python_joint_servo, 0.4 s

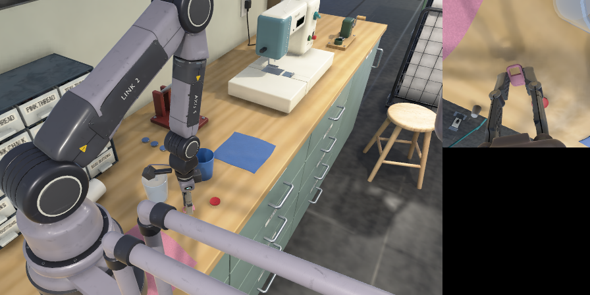R joints 6 55 138 0 -13 33, 275 -30 41, -1 0 -100, 63 78 0, 19. Camera -144 -407 684, 65 42 -63, 54 -84 0
arm.servo_j([0.111, 0.965, 2.405, -0.005, -0.221, 0.571])
arm.gripper.move(0.019)

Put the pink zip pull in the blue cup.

arm.servo_j([0.024, 0.769, 2.253, 0.013, 0.128, 0.639])
arm.gripper.move(0.016)
